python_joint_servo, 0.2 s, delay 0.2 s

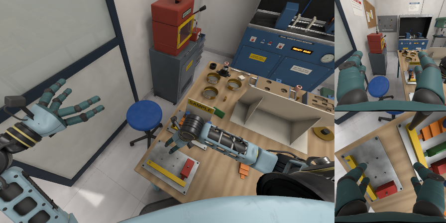R joints 8 36 -43 120 25 -88 121, 373 -136 126, 21 8 -97, 34 -94 0, 97, tips 19 -57 131, 19 57 131, -19 57 131, -19 -57 131. L joints -5 -8 20 143 -116 78 -134, 448 158 450, 73 -68 -7, -68 -73 -2, 112, tips 19 66 131, 19 -66 131, -19 -66 131, -19 66 131. Torso joints 908. Base. Camera 123 -18 749, 57 -14 -81, -24 -97 0
right.servo_j([0.144, 0.626, -0.747, 2.099, 0.445, -1.530, 2.108])
right.gripper.move(0.097)
right.move_thumb(0.019, -0.057, 0.131)
right.move_index(0.019, 0.057, 0.131)
right.move_middle(-0.019, 0.057, 0.131)
right.move_ring(-0.019, -0.057, 0.131)
left.servo_j([-0.094, -0.141, 0.345, 2.494, -2.025, 1.366, -2.340])
left.gripper.move(0.112)
left.move_thumb(0.019, 0.066, 0.131)
left.move_index(0.019, -0.066, 0.131)
left.move_middle(-0.019, -0.066, 0.131)
left.move_ring(-0.019, 0.066, 0.131)
torso.move(0.908)
base.move(0.000, 0.000, 0.000)

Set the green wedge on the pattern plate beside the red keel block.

right.servo_j([0.204, 0.672, -0.535, 2.020, 0.522, -1.574, 2.266])
right.gripper.move(0.098)
right.move_middle(-0.019, 0.058, 0.131)
